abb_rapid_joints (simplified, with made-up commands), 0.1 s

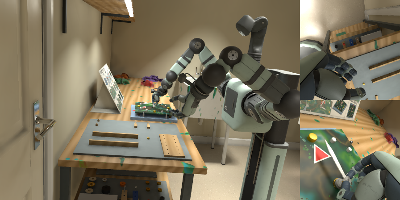R joints 144 12 -1 116 43 0 53, 465 -409 64, 8 -6 -100, 29 -95 8, 1, tips 15 28 90, 15 47 92, 6 37 53, -9 36 47. L joints 145 72 68 93 85 -38 66, 473 335 267, 56 -79 -24, 14 -19 97, 25, tips 12 -21 105, 18 -58 106, 4 -58 106, -10 -58 102. Torso joints 622. Base. Camera 622 1201 500, -8 -97 -24, -99 5 9
T_ROB_R: MoveAbsJ [143.8,12.4,-1.5,116.4,43.4,0.3,53.3], v10, fine, tool0;
T_ROB_R: g_MoveTo 1.4;
T_ROB_R: Set_thumb [15.0,28.4,90.2];
T_ROB_R: Set_index [15.4,47.3,91.8];
T_ROB_R: Set_middle [5.7,37.5,53.0];
T_ROB_R: Set_ring [-8.8,35.8,46.7];
T_ROB_L: MoveAbsJ [145.4,72.3,67.7,92.6,84.5,-38.2,65.6], v10, fine, tool0;
T_ROB_L: g_MoveTo 24.9;
T_ROB_L: Set_thumb [12.1,-20.5,104.6];
T_ROB_L: Set_index [17.9,-58.0,105.5];
T_ROB_L: Set_middle [3.8,-58.0,105.7];
T_ROB_L: Set_ring [-10.2,-58.4,102.4];
Set_torso [622.2];
Set_base [0.0,0.0,0.0];

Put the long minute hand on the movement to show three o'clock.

T_ROB_R: MoveAbsJ [143.7,12.4,-1.5,116.3,43.4,0.3,53.3], v10, fine, tool0;
T_ROB_R: g_MoveTo 0.1;
T_ROB_R: Set_thumb [16.1,38.1,86.1];
T_ROB_R: Set_index [17.3,37.5,86.4];
T_ROB_R: Set_ring [-8.8,35.8,46.6];
T_ROB_L: Set_thumb [12.2,-20.3,104.6];
T_ROB_L: Set_index [18.4,-57.6,105.5];
T_ROB_L: Set_middle [3.8,-58.0,105.6];
